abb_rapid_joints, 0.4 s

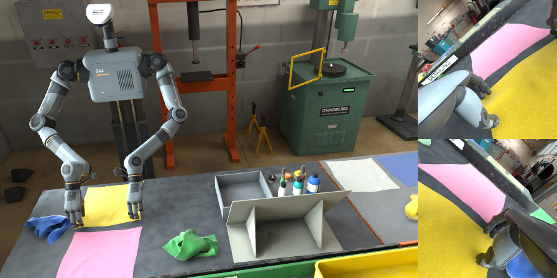R joints 24 38 -54 83 8 -49 65, 600 -193 837, 1 -1 -100, 100 -5 1, 45, tips 17 16 124, 26 76 125, 6 77 124, -13 40 67. L joints 31 20 -60 74 3 -54 66, 602 40 837, 1 0 -100, -100 5 -1, 45, tips 16 -16 124, 26 -77 125, 6 -77 125, -13 -41 66. Torso joints 798. Base. Camera 1659 219 1782, -86 14 -50, 18 98 -4
T_ROB_R: MoveAbsJ [23.8,38.1,-54.2,83.3,8.4,-48.7,64.5], vmax, fine, tool0;
T_ROB_R: g_MoveTo 44.5;
T_ROB_R: Set_thumb [16.7,15.8,124.0];
T_ROB_R: Set_index [26.2,76.4,124.7];
T_ROB_R: Set_middle [5.6,77.2,124.3];
T_ROB_R: Set_ring [-13.1,40.0,66.7];
T_ROB_L: MoveAbsJ [31.0,20.4,-59.9,73.6,3.2,-53.6,66.1], vmax, fine, tool0;
T_ROB_L: g_MoveTo 44.7;
T_ROB_L: Set_thumb [16.5,-15.5,123.6];
T_ROB_L: Set_index [26.2,-76.5,124.6];
T_ROB_L: Set_middle [5.6,-76.9,124.5];
T_ROB_L: Set_ring [-13.2,-40.7,66.3];
Set_torso [798.2];
Set_base [0.0,0.0,0.0];

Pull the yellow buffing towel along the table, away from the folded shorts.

T_ROB_R: MoveAbsJ [23.7,37.9,-54.2,82.8,8.1,-48.3,64.7], vmax, fine, tool0;
T_ROB_R: g_MoveTo 31.5;
T_ROB_R: Set_thumb [16.6,22.8,123.5];
T_ROB_R: Set_index [26.0,68.9,124.7];
T_ROB_R: Set_middle [5.6,70.0,124.3];
T_ROB_R: Set_ring [-13.1,40.0,66.4];
T_ROB_L: MoveAbsJ [31.1,20.2,-60.0,72.9,3.3,-53.3,66.2], vmax, fine, tool0;
T_ROB_L: g_MoveTo 32.4;
T_ROB_L: Set_thumb [17.3,-21.3,123.6];
T_ROB_L: Set_index [26.0,-69.0,124.5];
T_ROB_L: Set_middle [5.6,-69.0,124.5];
T_ROB_L: Set_ring [-13.4,-40.8,65.8];
